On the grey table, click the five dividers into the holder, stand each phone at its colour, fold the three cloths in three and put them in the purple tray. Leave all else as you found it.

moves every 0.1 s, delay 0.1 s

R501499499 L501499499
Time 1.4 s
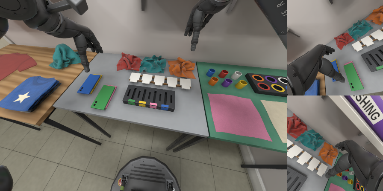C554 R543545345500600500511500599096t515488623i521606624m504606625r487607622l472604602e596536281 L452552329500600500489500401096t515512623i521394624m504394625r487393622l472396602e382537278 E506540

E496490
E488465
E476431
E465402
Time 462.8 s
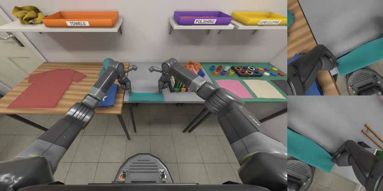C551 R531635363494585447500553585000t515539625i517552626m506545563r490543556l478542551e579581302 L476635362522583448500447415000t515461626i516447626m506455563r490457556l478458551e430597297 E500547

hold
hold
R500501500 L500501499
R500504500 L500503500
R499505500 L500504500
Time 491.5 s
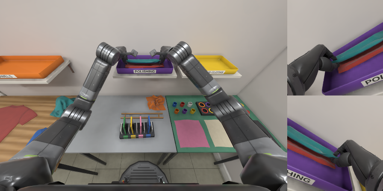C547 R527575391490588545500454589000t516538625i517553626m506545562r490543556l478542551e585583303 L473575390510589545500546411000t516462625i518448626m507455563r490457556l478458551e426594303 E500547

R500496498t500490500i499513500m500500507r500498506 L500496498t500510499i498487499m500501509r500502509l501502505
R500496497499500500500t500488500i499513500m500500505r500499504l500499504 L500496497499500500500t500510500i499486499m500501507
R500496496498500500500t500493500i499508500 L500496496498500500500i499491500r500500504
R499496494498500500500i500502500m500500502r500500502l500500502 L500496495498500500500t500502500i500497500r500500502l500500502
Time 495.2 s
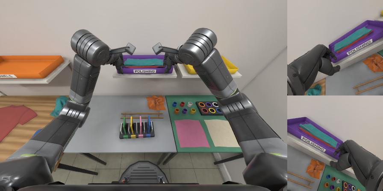C547 R527566355490596528500472596013t516527624i516566626m506544574r490540566l478539559e590578303 L473567355511595528500528404012t515472624i515434625m507457574r490460566l479461559e425592304 E500547

hold
hold
R503504497t499495500i499505500 L503505496t500506500i500494500
R506510494500500501500 L507511493499501499500
R510516491499500502500 L511517491499501498500
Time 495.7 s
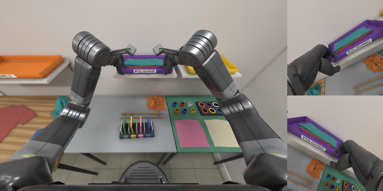C547 R528568354490596527500472596016t515525624i515568626m506544574r490540566l478539559e591579302 L474568354511595528500528404016t515475624i515431625m507457574r490460566l479461559e426592304 E500547

R513521489499499502500t500499500e519514482 L514521489499501497500
R516525488499499502500 L516525488499501497500
R517527487499499502500 L517528487499501497500
R516528487499499502500 L518530486499501496500
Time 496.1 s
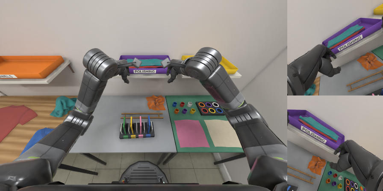C547 R534578350486596526500474596020t515523624i515571626m506544574r490540566l478539559e598586295 L480579350515595526500526403021t515478624i515428625m507457574r490460566l479461559e427600300 E500547

R515528488498499502500 L517529487499500496500
R514528490497499502500 L516530490498500496500
R511529494497498501500 L515531495497499495500e497514487
R507531499496496500500 L513532500495497494500e493509490
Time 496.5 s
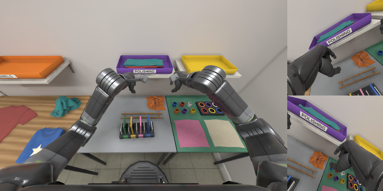C547 R540591346483596523499477597020t515523624i515571626m506544574r490540566l478539559e607593283 L488592346521595523501524403021t515478624i515428625m507457574r490460566l479461559e429610293 E500547

R504532503495495499500 L511533504494496494500e498510489
R502533506494495499500 L511534506494495494500e504513486
R502534507493494499500 L511534507495495493500
R501533507493494498500 L511533506495495493500e504512487
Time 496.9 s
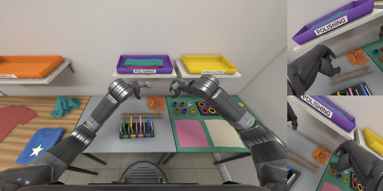C547 R542607348482598512490486599020t515523624i515571626m506544574r490540566l478539559e610597275 L495609348529594516510514401021t515478624i515428625m507457574r490460566l479461559e429616286 E500547

R501533507494494498500 L511533506494495493500e498506493
R500533507494494499500 L510533507494495494500e500505494
R501533507494494499500 L510533508495495494500e504506493
R501532510495495499500 L510531511496496495500e500501498
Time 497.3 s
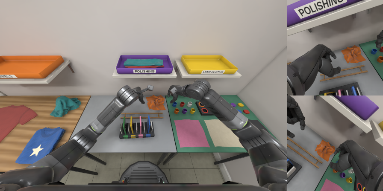C547 R543620351484599502482495598020t515523624i515571626m506544574r490540566l478539559e610599274 L499621351536593511517505402021t515478624i515428625m507457574r490460566l479461559e429618283 E500547

R500530512497497499500 L509529516497498497500e499497503
R499529515498498499500 L507526521499499498500e504497505
R499528517 L507525523
R499528519 L507523525
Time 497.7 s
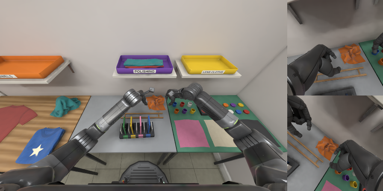C547 R543634356485599496477500597020t515523624i515571626m506544574r490540566l478539559e606602275 L504634358540591508521500402021t515478624i515428625m507457574r490460566l479461559e430618284 E500547

R499527519 L507522526
R499527519 L507523525
R499527519 L508523525
R499524517 L507521523
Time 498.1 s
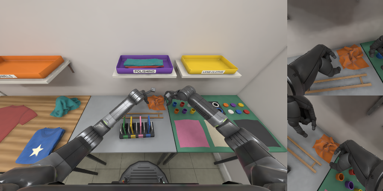C547 R543647365485599496477501597020t515523624i515571626m506544574r490540566l478539559e600605278 L507645370540591508521500402021t515478624i515428625m507457574r490460566l479461559e436617286 E500547

R499521515 L505519521
R499517512 L504514517
R499513509 L503510512
R499506505 L501505506
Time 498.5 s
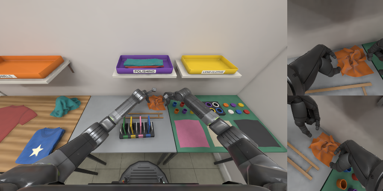C547 R543656371485599496477500597020t515523624i515571626m506544574r490540566l478539559e595607280 L510653378540591508520500402021t515478624i515428625m507457574r490460566l479461559e443614289 E500547

L500500501
hold
hold
R500501499500499502500t500501500i500498500 L499501498500500501500t500498500i500502500
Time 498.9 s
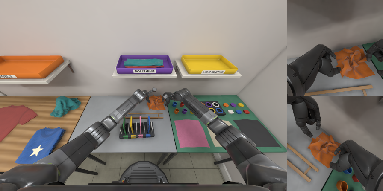C547 R543657373485599497477500597020t515523624i515571626m506544574r490540566l478539559e593608281 L510654379540591509521500402021t515478624i515428625m507457574r490460566l479461559e444613290 E500547

R500503499500498504500t501506499i501494499m500499499 L499504497500500503500t500497500i500503500
R500506500500498505500t500502500i500499500m500499500 L499507495500500505500t500493499i500507499m500500498r500500498l500500498
R501508500500497506500 L499508494501499505500t500500501i499500500m499500500r500500499l500499500
R501509500499496507500 L498510493501499506500t500497500i500503500l500499500
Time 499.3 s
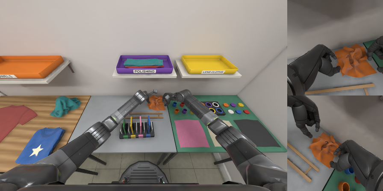C547 R543660373478597496474499597016t515525624i515569625m507543574r490540566l478539559e594608280 L510657378534594509521502402014t515474624i515433625m506457573r490460565l479461558e445614290 E500547

R501509500499496508500t500499500 L498511493501500507500t500502501i500498501r500500501l500500501
R500510501500496508500 L499511493501500507500t500501500
R500511501500497507500 L499512494500500507500
R500511500500498505500 L500512495500500505500
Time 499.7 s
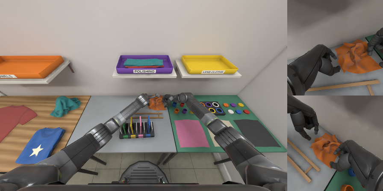C547 R543664373469595493469496595017t515525624i515569626m507543574r490540566l478539559e593609281 L509662376526596510521505402016t515475624i515431626m506457574r490460566l479461559e447615289 E500547

R500510500500498503500 L501511497501500504500e504498501
R499510500 L501512498e503497503
R499510501 L502512500e504496504
R499510501 L502512500e505496504
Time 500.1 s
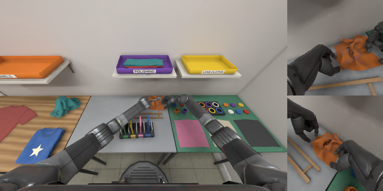C547 R543670374465593492467495594017t515525624i515569626m507543574r490540566l478539559e589610282 L510669375521597511521506402017t515476624i515431626m506457574r490460566l479461559e449614289 E500547

R499508501 L502509501e505495504
R499506500 L502507500e504496504
R500504500 L501505500e503496504
L500502500e502497503
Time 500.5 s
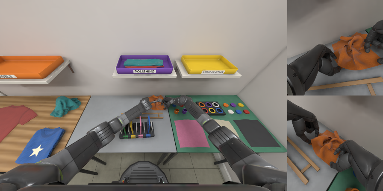C547 R543673374465593492467495594017t515525624i515569626m507543574r490540566l478539559e587611282 L511672375521597511521506402017t515476624i515431626m506457574r490460566l479461559e450613290 E500547

hold
hold
R499500499499500500500 L499500499
R499501499498500499500 Le499498503
hold
